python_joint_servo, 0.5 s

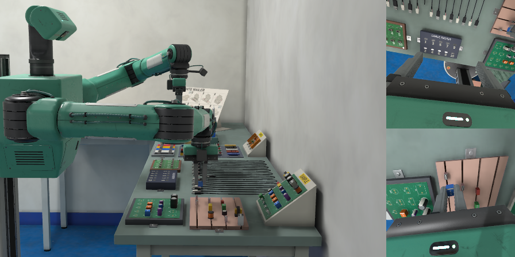R joints 90 12 -95 92 89 -85 -14, 554 46 81, 0 -1 -100, 100 7 0, 14. L joints 113 59 -89 116 -70 102 -120, 482 282 291, 0 0 -100, 0 -100 0, 110. Torso joints 569. Camera 487 -1586 503, 3 99 -15, 100 -2 1
right.servo_j([1.570, 0.208, -1.665, 1.604, 1.562, -1.483, -0.248])
right.gripper.move(0.014)
left.servo_j([1.966, 1.021, -1.561, 2.023, -1.230, 1.787, -2.102])
left.gripper.move(0.110)
torso.move(0.569)

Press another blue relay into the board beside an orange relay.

right.servo_j([1.577, 0.325, -1.671, 1.980, 1.536, -1.487, 0.082])
right.gripper.move(0.000)
left.servo_j([1.964, 1.023, -1.562, 2.024, -1.232, 1.786, -2.103])
torso.move(0.570)
